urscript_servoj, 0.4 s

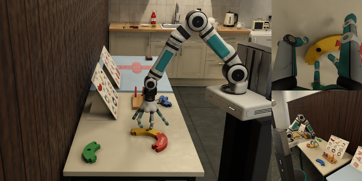R joints 24 34 118 0 27 -71, 480 -185 856, 2 0 -100, 69 73 1, 78, tips 0 -50 146, 104 -33 137, 26 38 146, -26 37 146, -100 -32 139. Torso joints 711. Base. Camera 1224 1312 1661, -38 -86 -34, -92 40 2
servoj([0.4192, 0.5987, 2.0598, 0.0072, 0.4653, -1.2416])
rq_move(129)
set_thumb([0.000, -0.050, 0.146])
set_index([0.104, -0.033, 0.137])
set_middle([0.026, 0.038, 0.146])
set_ring([-0.026, 0.037, 0.146])
set_little([-0.100, -0.032, 0.139])
set_torso([0.711])
set_base([0.000, 0.000, 0.0000])

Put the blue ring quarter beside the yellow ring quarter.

servoj([0.6172, 0.4701, 2.1948, 0.0150, 0.3607, -0.8033])
rq_move(109)
set_thumb([0.000, -0.054, 0.147])
set_index([0.110, -0.036, 0.132])
set_middle([0.030, 0.043, 0.146])
set_ring([-0.031, 0.043, 0.146])
set_little([-0.112, -0.036, 0.129])
set_base([0.000, 0.000, 0.0001])
